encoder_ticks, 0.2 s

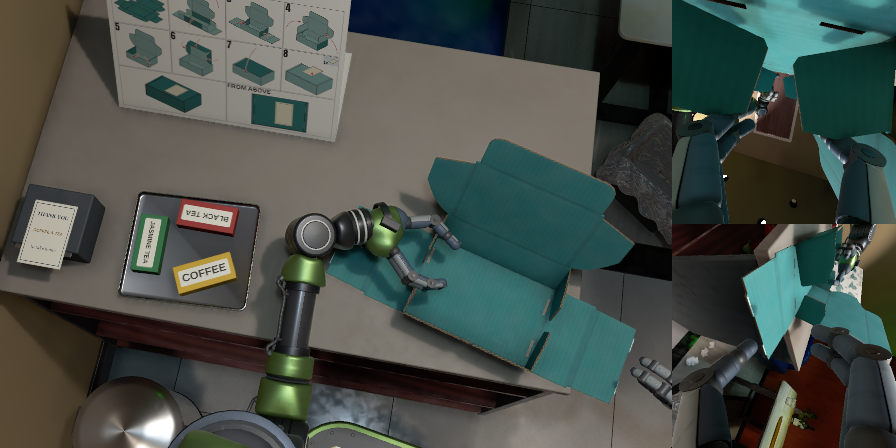R joints 42 -1 112 30 -111 -101, 439 -310 52, 40 83 -39, 3 41 91, 59, tips 0 -39 146, 12 38 147, -12 38 146. L joints 10 0 100 73 -69 -169, 506 67 86, -10 -97 -21, 99 -8 -8, 59, tips 0 37 146, 12 -39 147, -12 -40 147. Torso joints 570. Base. Camera 134 137 1365, 28 9 -96, 33 -94 0
2528,2038,3321,2391,791,902,59,0,-39,146,12,38,147,-12,38,146,2167,2051,3183,2873,1268,129,59,0,37,146,12,-39,147,-12,-40,147,570,0,0,2048

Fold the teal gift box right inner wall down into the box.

2528,2038,3321,2391,790,902,60,0,-39,146,12,38,147,-12,38,146,2165,2045,3182,2880,1280,119,66,0,44,145,12,-44,147,-12,-44,147,569,0,0,2048
